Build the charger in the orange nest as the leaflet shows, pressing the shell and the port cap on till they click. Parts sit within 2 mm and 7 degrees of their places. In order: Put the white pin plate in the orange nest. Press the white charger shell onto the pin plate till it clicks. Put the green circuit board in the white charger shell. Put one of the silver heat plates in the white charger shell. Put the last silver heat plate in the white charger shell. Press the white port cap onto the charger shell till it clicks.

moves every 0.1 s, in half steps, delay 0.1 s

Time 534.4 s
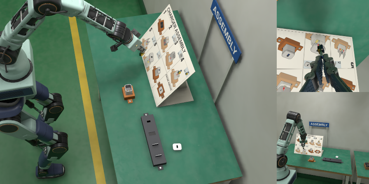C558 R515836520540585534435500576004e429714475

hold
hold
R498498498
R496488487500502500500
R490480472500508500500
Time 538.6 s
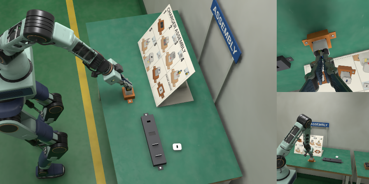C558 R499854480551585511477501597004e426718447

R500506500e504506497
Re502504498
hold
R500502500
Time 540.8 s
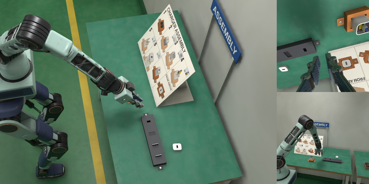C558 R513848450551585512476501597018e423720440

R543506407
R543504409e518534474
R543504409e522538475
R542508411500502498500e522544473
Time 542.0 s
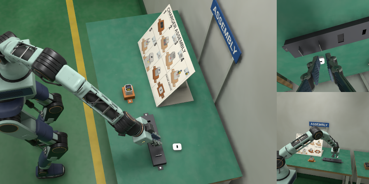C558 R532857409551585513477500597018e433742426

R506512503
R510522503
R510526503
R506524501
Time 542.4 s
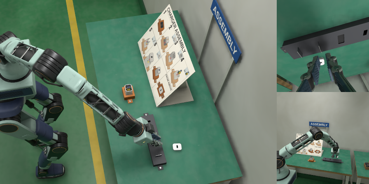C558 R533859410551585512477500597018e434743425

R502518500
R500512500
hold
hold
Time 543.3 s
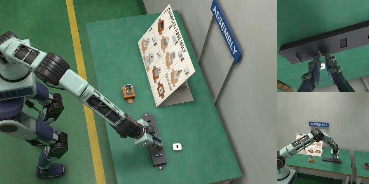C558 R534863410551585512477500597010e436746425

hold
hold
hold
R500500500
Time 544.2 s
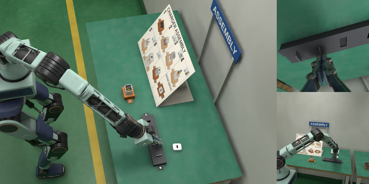C558 R534862410551585512477500597000e435746425

R486460532
R474462559
R465466582
R459474593
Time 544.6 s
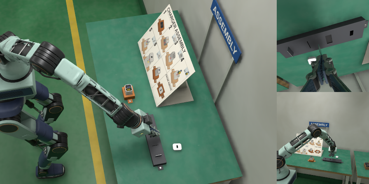C558 R530854419551585512477500597000e432737429

R457480597
R456484599
R456484599
R457484595
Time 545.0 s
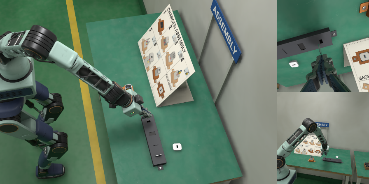C558 R520849440552585512477500597000e426725436

R457484597
R459484597500498500500
R459484595
R457488597
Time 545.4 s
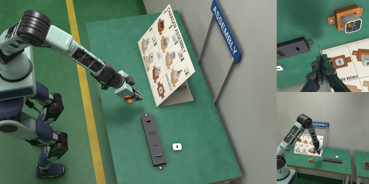C558 R511845461552585512477500597000e422717445

R457492597
R463504582
R474514559
R485522536
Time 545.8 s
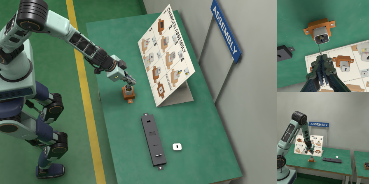C558 R503845480552585512477501597000e421712454

R494524515e516516486
R499516504e510514485
Re503506492
hold
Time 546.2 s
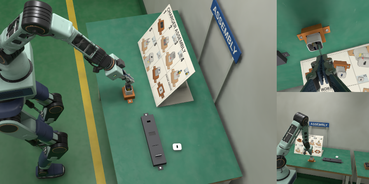C558 R501849483552585512477500597000e424715453

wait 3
R500502500
R500506498
R502508498
R502508498500502502500
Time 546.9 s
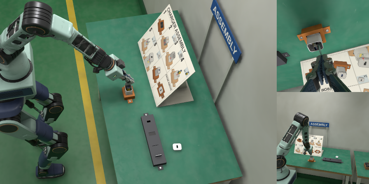C558 R501849483552585512476500597000e424715453

R502506500
R500506500
R498508500
R500508500
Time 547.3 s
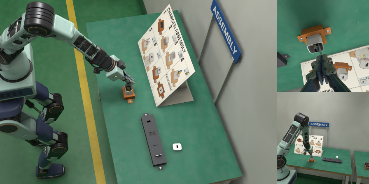C558 R502851483551585512477500597000e425716453

R500506500
R500506500
R500508500
R500508500
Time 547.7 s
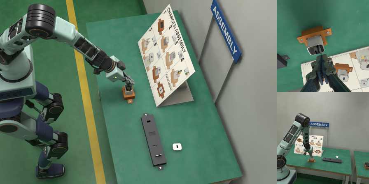C558 R502852483551585512477500597000e427717452

R500506500
R500506500
R500508500
R500508500
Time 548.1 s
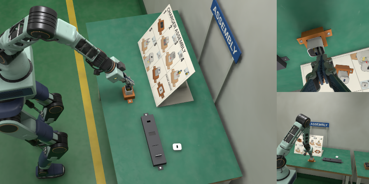C558 R502854483551585512477500597000e428718451

hold
hold
hold
R500500500500500500510
R500500500500500500504
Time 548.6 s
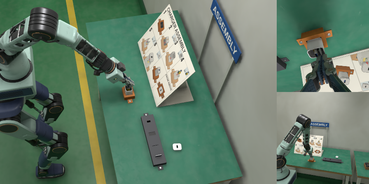C558 R502855483551585512477500597000e428719451

R500492500
R500480500
R504470488
R512468467
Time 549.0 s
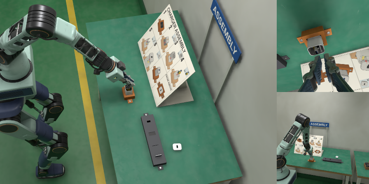C558 R502852482551585512477500597010e427718452

R524474441
R531484419
R537494408500500500507
R538500400500500498500
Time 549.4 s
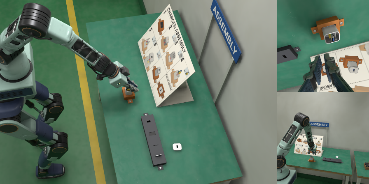C558 R507847469551585512477500597010e423715450

R537504402
R537504404
R539504404
R540504400e512528469
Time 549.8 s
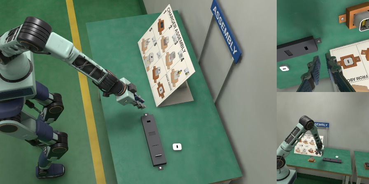C558 R515848448551585512477500597017e423720440

R538504400500500500500
R537504404
R537504402
R537504402
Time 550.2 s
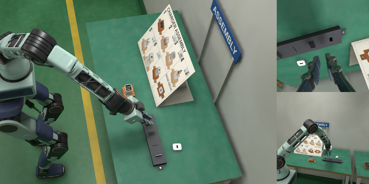C558 R523849427550585513476499597017e426727433

R537506404
R537508406
R534514414
R528522425
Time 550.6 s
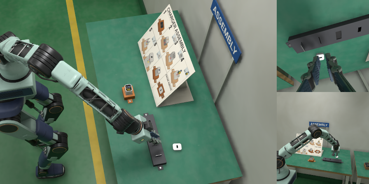C558 R531851406550586513476499597017e431738427

R519526446
R512526471
R506520489
hold
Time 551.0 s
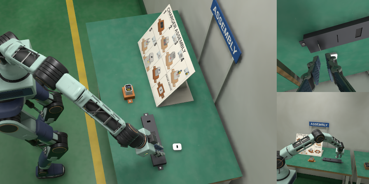C558 R535856396550586513476499597017e434748422

hold
hold
hold
R508512503
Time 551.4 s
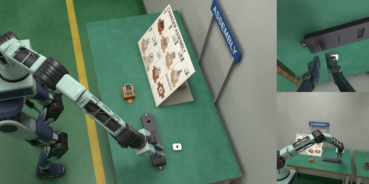C558 R535857396551585512477500597017e434749421

R512522504
R510528503
R504524501
R502518500
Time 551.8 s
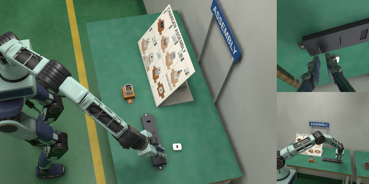C558 R537861397550586512477500597017e436752421

R502512498
hold
hold
R498500500500500500483
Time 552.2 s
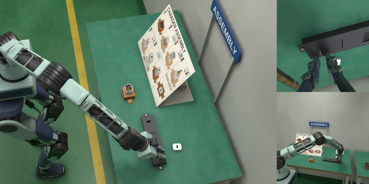C558 R537863396551585512477500597017e437755421

hold
R500500500
hold
hold
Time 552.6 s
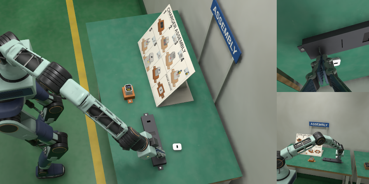C558 R537863396551585512477500597000e437755421

hold
hold
hold
R500490500
R497478504
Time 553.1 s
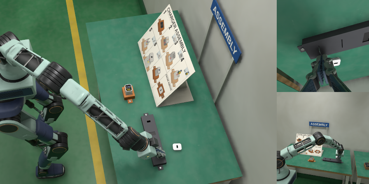C558 R537863396551585512477500597000e437755421

R491466519
R485460538
R475464563
R466470584
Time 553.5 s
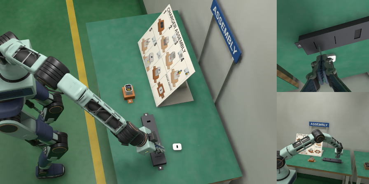C558 R535857400551585512477500597000e434747423

R461478592
R461482594
R461484594
R461484596
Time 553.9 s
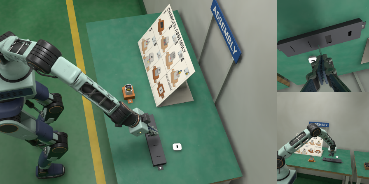C558 R528852419551585512477501597000e429733429

R459486595
R461486594500500502500
R461486594
R461486594
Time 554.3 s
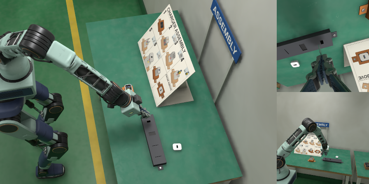C558 R519848440551585512477500597000e424723437

R459484593
R461486594
R461490594
R464496590
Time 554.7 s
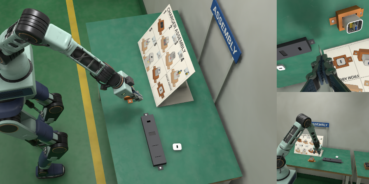C558 R510845460551585511477501597000e421716447

R468506574
R476516555
R488520533
R494522513e516514488
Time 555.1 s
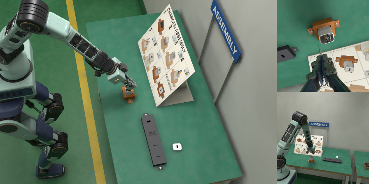C558 R504846476551585511478501597000e421713454

R500514502e510512485
Re503506492
R500500500
hold
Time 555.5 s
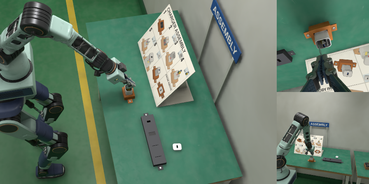C558 R503849478551585512477500597000e423715452

hold
R500504500
R500508500
R500510500
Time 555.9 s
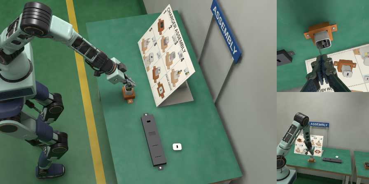C558 R503849478551585512477500597000e423715452

R500508500
R500508500
R500508498
R500506498
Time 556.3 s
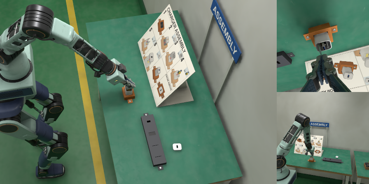C558 R503851478551585512477500597000e425717451

R500506500
R500508500
R500508500
R500506500
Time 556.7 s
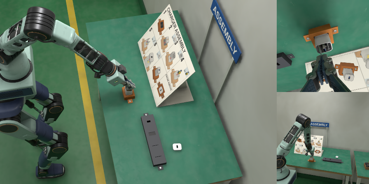C558 R503853478551585512477500597000e426718450

R500506500
R500506500
R500508500
R500506500
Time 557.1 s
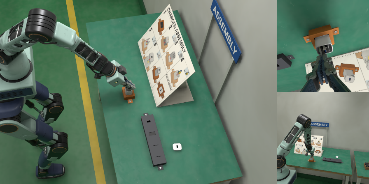C558 R503854478551585512477500597000e427719449

R500504500
R500502500
hold
hold
R500500500500500500510
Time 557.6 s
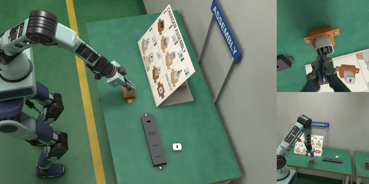C558 R503855478551585512477500597000e428720448

R500500500500500500504
R500498500
R500486500
R503472496
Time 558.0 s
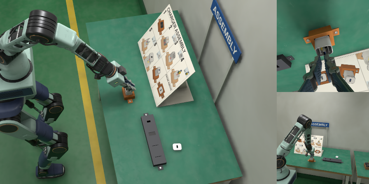C558 R503855478551585512477500597010e427720448

R515468478
R532474456500502500540
R549486436500504500540
R559498423500504498540
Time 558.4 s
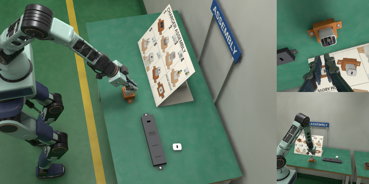C558 R506849473551585511478500598011e424716451

R562506414500506498533
R565512408500508498500
R564512416500506498500
R564512414500508498500
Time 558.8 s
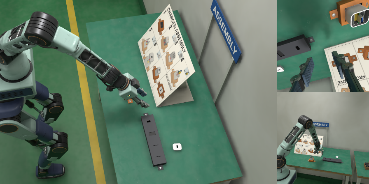C558 R519850455552585510482500598050e428721446

R562512416501508496500
R564512416501508496500e533544482
R564512412501508496500
R564512416501508496500
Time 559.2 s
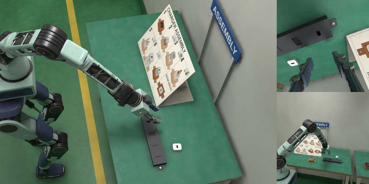C558 R533853436553584507487499599053e435731441

R560516413498508498500
R562518416498508498500
R556524429500506498500
R542528441500504498500
